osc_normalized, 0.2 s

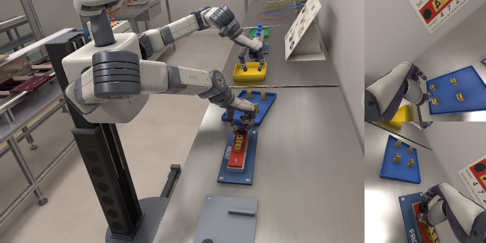R 521 -83 56, 2 -2 -100, 73 69 0, 32, tips 15 23 124, 24 70 125, 6 70 125, -10 40 66, -21 39 60. L 541 177 161, 0 0 -100, -100 1 0, 22, tips 15 -21 124, 15 -73 125, 6 -43 74, -10 -40 66, -21 -39 60. Base. Camera 639 -942 612, -30 81 -51, 95 27 -14

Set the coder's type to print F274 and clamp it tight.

[0.003, 0.001, 0.004, -0.008, 0.006, 0.333, 0.34, 0.000, 0.000, 0.000, 0.000, 0.000, 0.000, 0.000, 0.000, 0.000, 0.000, 0.000, 0.000, 0.000, 0.000, 0.000, 0.000, 0.000, 0.000, 0.000, 0.000, 0.000, 0.55, 0.000, 0.000, 0.000, 0.000, 0.000, 0.000, 0.000, 0.000, 0.000, 0.000, 0.000, 0.000, 0.000, 0.000, 0.000, 0.000, 0.000, 0.000]
